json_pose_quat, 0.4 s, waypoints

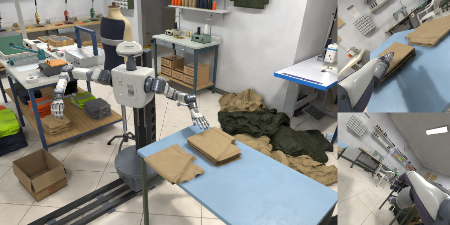R 523 -269 882, 51 43 -74, 57 48 67, 20, tips 15 29 124, 21 64 125, 4 65 125, -13 65 122, -27 67 109. L 119 535 761, 26 16 -95, -64 -71 -29, 30, tips 55 -104 75, 27 -144 97, 4 -153 102, -18 -145 97, -40 -123 85. Base. Camera 1676 1011 1725, -81 -36 -46, -40 92 0
{"right": {"position": [0.523, -0.269, 0.882], "rotation": [0.151, 0.392, 0.847, 0.326], "gripper": 0.020, "thumb": [0.015, 0.029, 0.124], "index": [0.021, 0.064, 0.125], "middle": [0.004, 0.065, 0.125], "ring": [-0.013, 0.065, 0.122], "little": [-0.027, 0.067, 0.109]}, "left": {"position": [0.119, 0.535, 0.761], "rotation": [0.122, -0.920, 0.361, -0.092], "gripper": 0.030, "thumb": [0.055, -0.104, 0.075], "index": [0.027, -0.144, 0.097], "middle": [0.004, -0.153, 0.102], "ring": [-0.018, -0.145, 0.097], "little": [-0.040, -0.123, 0.085]}, "base": [0.000, 0.000, 0.000]}

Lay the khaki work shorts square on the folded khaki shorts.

{"right": {"position": [0.523, -0.269, 0.881], "thumb": [0.015, 0.030, 0.124], "middle": [0.004, 0.064, 0.125]}, "left": {"rotation": [0.121, -0.920, 0.362, -0.091], "gripper": 0.029, "thumb": [0.056, -0.103, 0.075], "middle": [0.005, -0.153, 0.102], "ring": [-0.018, -0.144, 0.098]}, "base": [0.012, -0.006, 0.071]}
